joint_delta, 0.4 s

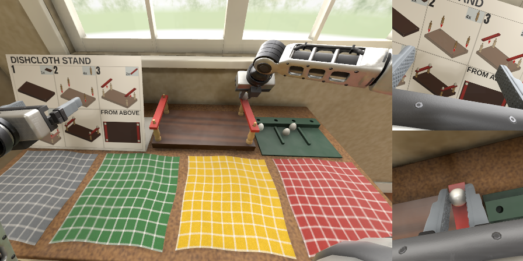R joints 100 63 -102 100 63 -69 64, 558 -365 116, 54 -21 -81, -35 -94 1, 21. L joints 19 10 0 136 15 -76 3, 507 202 217, 96 -17 -21, -18 -98 0, 110. Torso joints 307. Base. Head -18 42. Camera 119 -26 407, 71 -23 -67, -31 -95 0

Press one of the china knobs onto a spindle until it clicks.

R502499502498505495496479 B500500500
